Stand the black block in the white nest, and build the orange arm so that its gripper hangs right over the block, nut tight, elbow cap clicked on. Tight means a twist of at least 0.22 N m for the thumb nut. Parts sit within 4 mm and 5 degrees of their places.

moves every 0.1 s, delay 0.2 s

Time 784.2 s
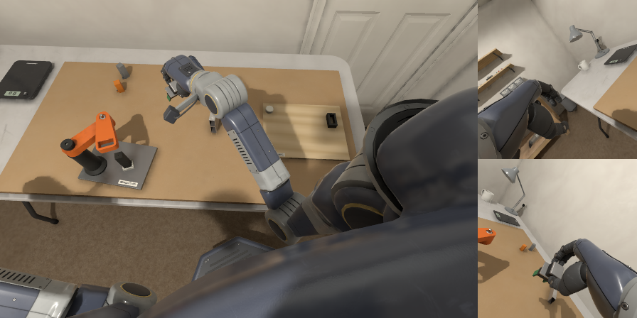C564 R455611363465586538447449568023t515528624i524565625m506565625r490543556l478542551e530626280 L342616277455586524576551460040t515481625i524426625m506426626r490460566l479461559e447627234 E473563

R458492475492506507500e473492501
R460492475489506503500
R461493476486506499500
R466494479485505496500
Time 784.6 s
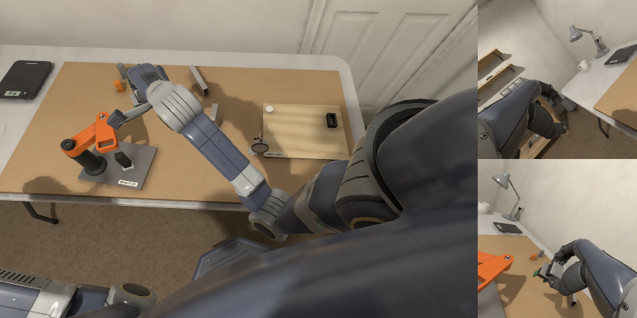C564 R433607351460587529460455580023t515528624i524565625m506565625r490543556l478542551e517622281 L342616277455586524576551460040t515481625i524426625m506426626r490460566l479461559e447627234 E473563

R470495480485505493500
R473497481485504491500
R475498482486504490500
R478499482488504491500
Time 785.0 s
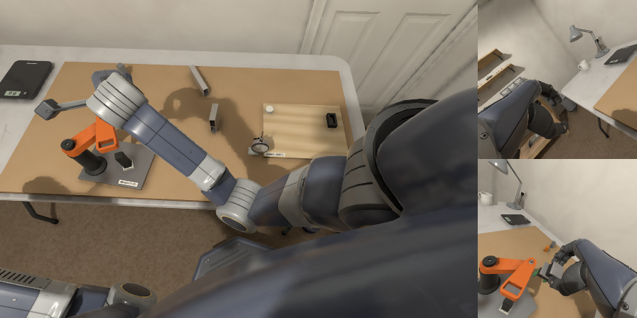C564 R421606343469594513464475590023t515528624i524565625m506565625r490543556l478542551e503615284 L342616277455586524576551460040t515481625i524426625m506426626r490460566l479461559e447627234 E473563

R480501483490503492500
R486506488493501494500
R492508493496500496500
R498505497
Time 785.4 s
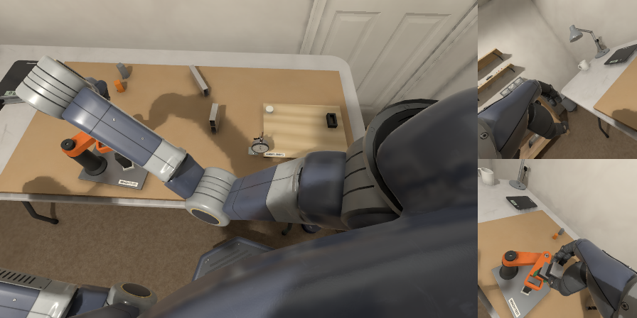C564 R411607335482598498467496594023t515528624i524565625m506565625r490543556l478542551e489604285 L343616277455586524576551460040t515481625i524426625m506426626r490460566l479461559e447627234 E473563

R501501499
hold
hold
hold
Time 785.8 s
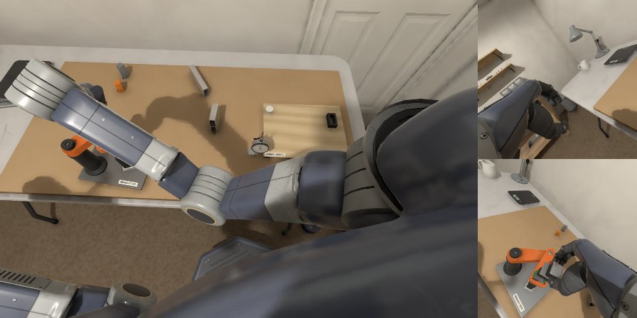C564 R410610334485599496466499594023t515528624i524565625m506565625r490543556l478542551e487602285 L343616277455586524576551460040t515481625i524426625m506426626r490460566l479461559e447627234 E473563

hold
R503499500
hold
R503499500
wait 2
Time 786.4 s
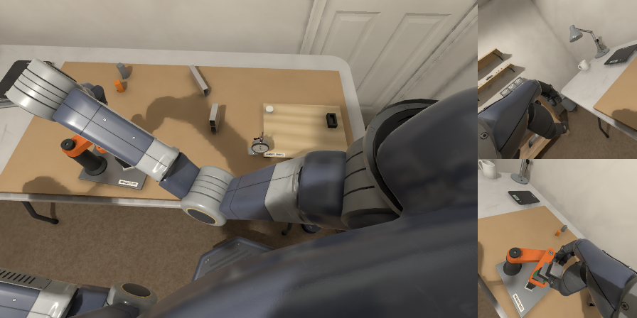C564 R410610334485599496466499594023t515528624i524565625m506565625r490543556l478542551e488602285 L343616277455586524576551460040t515481625i524426625m506426626r490460566l479461559e447627234 E473563

Rt502518495
R501500499501500500500
R501501499502500500500
R502503498502500500500
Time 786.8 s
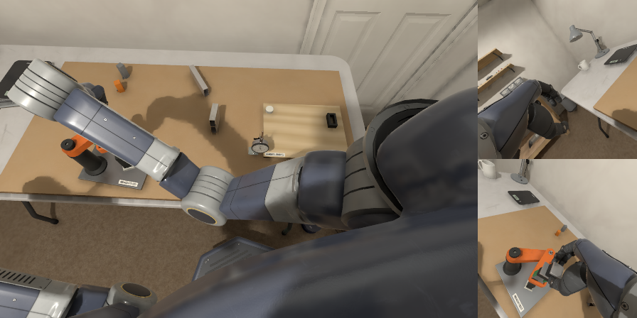C564 R410610334485599496466499594023t515528624i524565625m506565625r490543556l478542551e488602285 L343616277455586524576551460040t515481625i524426625m506426626r490460566l479461559e447627234 E473563

R502503498503500500500
R502503498
R501503499
R501503500
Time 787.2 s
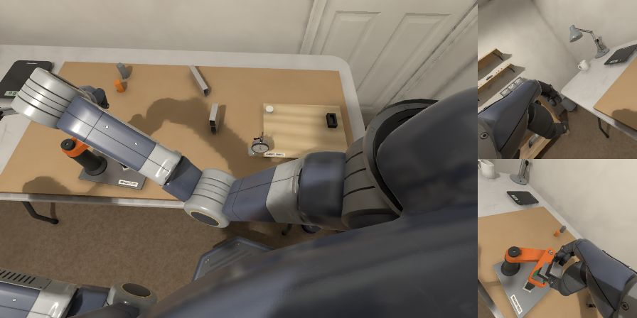C564 R410612333485599500466495594023t515528624i524566625m506565625r490543556l478542551e489604284 L343616277455586524576551460040t515481625i524426625m506426626r490460566l479461559e447627234 E473563

R502502500
R503501500
R503500500
R502500500501500499500
